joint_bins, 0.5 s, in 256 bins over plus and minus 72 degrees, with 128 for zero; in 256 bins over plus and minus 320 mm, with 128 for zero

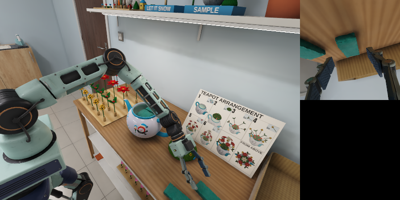R joints -10 74 -43 89 -27 21 -67, 529 -395 64, -1 -78 -63, 100 -2 1, 78. Torso joints 386. Base. Camera 136 -513 666, 54 65 -53, 78 -62 4

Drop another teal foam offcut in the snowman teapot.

127 129 127 127 128 128 129 145 128 128 128 128
